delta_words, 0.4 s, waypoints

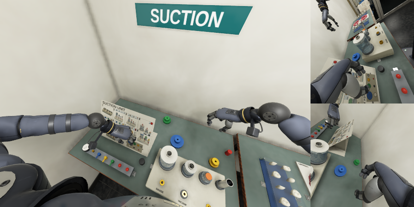R 312 470 282, 0 100 1, -69 -1 72, 42, tips 15 18 124, 24 75 126, 6 75 125, -10 40 66, -21 39 60. L -165 588 245, 0 100 0, -100 0 2, 35, tips 15 -22 125, 24 -72 125, 6 -72 126, -10 -40 66, -22 -39 60. Base. Camera 1543, 0 73 68, 100 0 0

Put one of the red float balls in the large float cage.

R right 3 up 10 away 15 cw 4t500500500i501500500m500500500r500500500l500500500 L left 3 down 41 near 43 cw 34t500500500i500500500m500500500r500500500l501500499 B500500500
